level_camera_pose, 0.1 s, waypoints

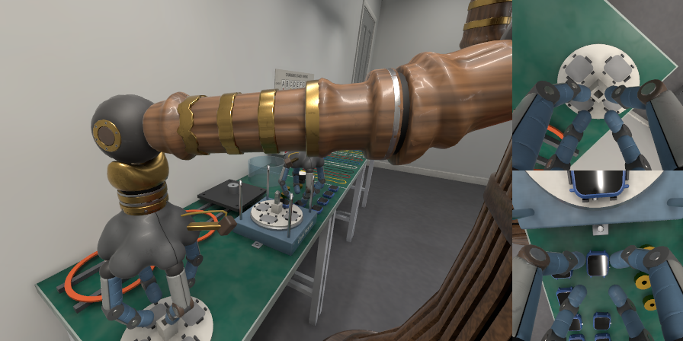R 162 357 741, 0 100 0, -14 0 99, 54, tips 0 -37 179, 36 0 178, 0 37 179, -37 0 179. L -149 333 280, 0 100 0, 75 0 -66, 34, tips 0 27 179, 27 0 179, 0 -27 179, -27 0 179. Camera 1205, 0 34 94, 100 -1 0
R541589435500600500486500599054t500500500i500500500m500500500r500500500 L463583320500600500575500434034t500500500i500500500m500500500r500500500

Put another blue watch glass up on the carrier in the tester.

R540595435500600500486500599054t500501500 L463583320500600501575500434035
